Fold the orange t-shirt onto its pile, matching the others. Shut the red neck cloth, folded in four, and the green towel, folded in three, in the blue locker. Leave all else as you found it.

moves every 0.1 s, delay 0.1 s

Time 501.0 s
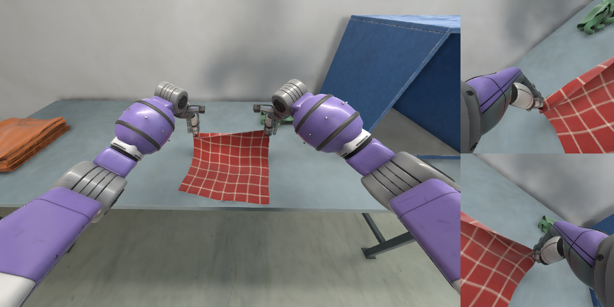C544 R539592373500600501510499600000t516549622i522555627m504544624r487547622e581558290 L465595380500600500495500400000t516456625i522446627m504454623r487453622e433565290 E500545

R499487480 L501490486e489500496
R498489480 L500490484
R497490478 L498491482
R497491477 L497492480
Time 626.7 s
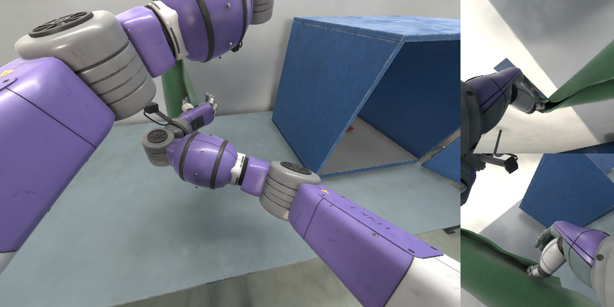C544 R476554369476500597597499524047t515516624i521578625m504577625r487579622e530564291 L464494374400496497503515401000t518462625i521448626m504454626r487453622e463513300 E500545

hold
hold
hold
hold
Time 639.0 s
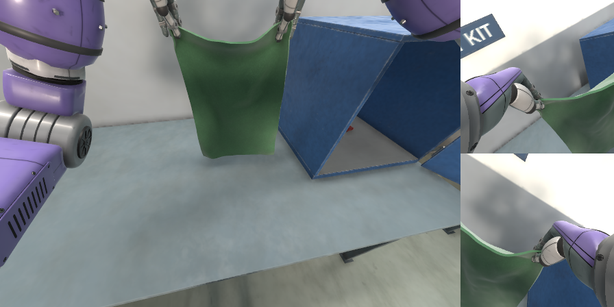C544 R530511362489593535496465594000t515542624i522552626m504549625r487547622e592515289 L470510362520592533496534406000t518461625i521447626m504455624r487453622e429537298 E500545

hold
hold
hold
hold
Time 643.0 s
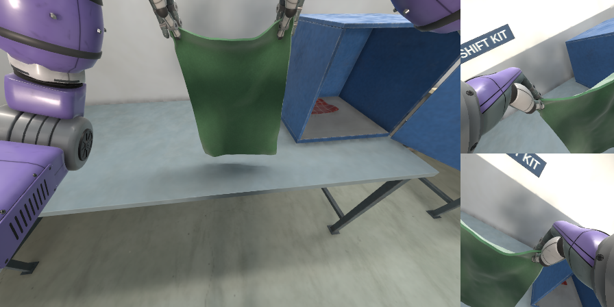C544 R530510362491594534495466594000t515542624i522552626m504549625r487547622e591513293 L471510362522592532496534406000t518461625i521447626m504455624r487453622e429538301 E500545

B440490510
B445491509
B451492508
B458493507
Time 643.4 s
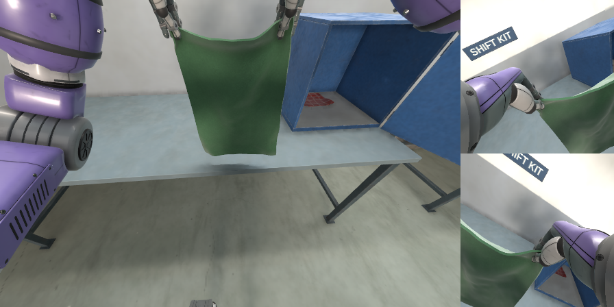C544 R530510362491594534495466594000t515542624i522552626m504549625r487547622e591513292 L471510362522592532496534406000t518461625i521447626m504455624r487453622e429538301 E500545

B465495506
B474496504
B484497503
B493499501
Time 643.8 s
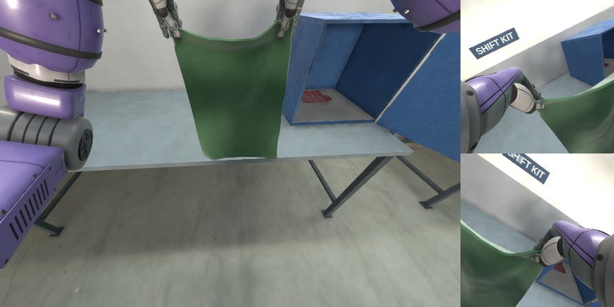C544 R530510362491594534495466594000t515542624i522552626m504549625r487547622e591514291 L471510362522592532496534406000t518461625i521447626m504455624r487453622e429538299 E500545

B499499500
B500497500
B499495501
B499493501
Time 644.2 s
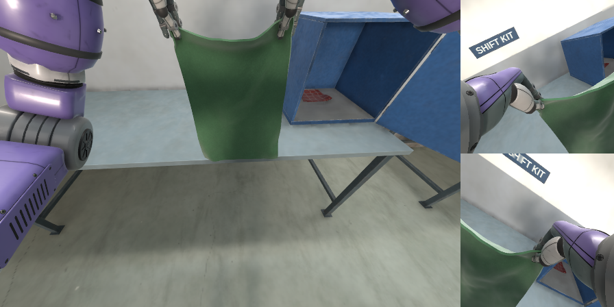C545 R530511362491594533495466594000t515542624i522552626m504549625r487547622e591513289 L471511362522592532496534406000t518461625i521447626m504455624r487453622e429538297 E500545

B499491500
B498489500
B498486501
B498484501
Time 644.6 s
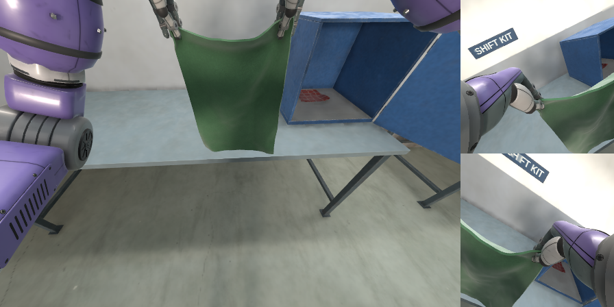C545 R530511362491594533495466594000t515542624i522552626m504549625r487547622e591513289 L471510362522592532496534406000t518461625i521447626m504455624r487453622e428538297 E500545

B497482501
B497481501
B497479502
B497477502
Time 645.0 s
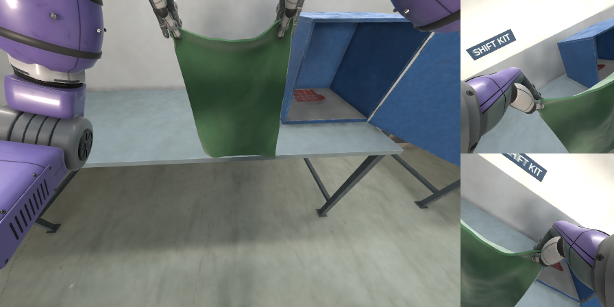C544 R530510362491594534495466594000t515542624i522552626m504549625r487547622e590513289 L471510362522592532496534406000t518461625i521447626m504455624r487453622e428538297 E500545

B497475502
B497473501
B497472501
B496471502
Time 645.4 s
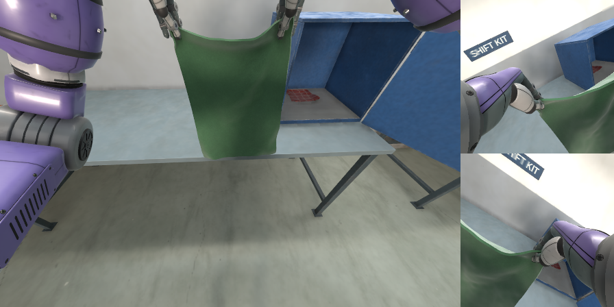C544 R530510362491594533495466594000t515542624i522552626m504549625r487547622e590513289 L471510362522592532496534406000t518461625i521447626m504455624r487453622e427538297 E500545

B496469502
B496468502
B496467502
B496465503
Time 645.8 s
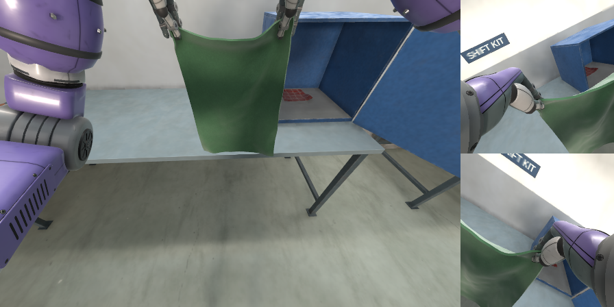C544 R530510362491594533495466594000t515542624i522552626m504549625r487547622e589513289 L471510362522592532496534406000t518461625i521447626m504455624r487453622e427538298 E500545

B495464502
B495463502
B495462502
B495461503
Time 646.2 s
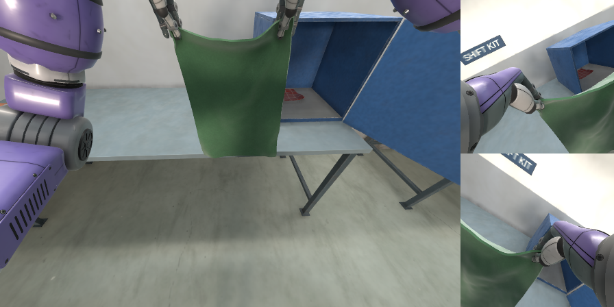C544 R530510362491594534495466594000t515542624i522552626m504549625r487547622e589513289 L471510362522592532496534406000t518461625i521447626m504455624r487453622e427538298 E500545

B495460503
B495460503
B495459502
B495460502
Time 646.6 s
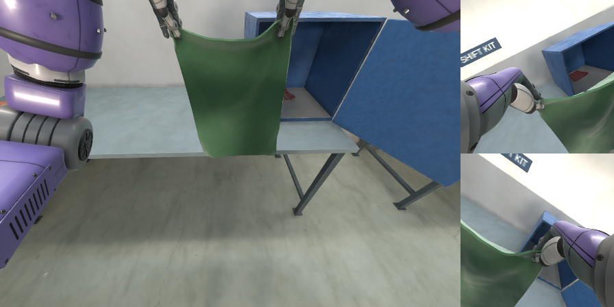C544 R530510362491594533495466594000t515542624i522552626m504549625r487547622e589513289 L471510362522592532496534406000t518461625i521447626m504455624r487453622e427538298 E500545

B495459503
B495459503
B495460502
B495459502
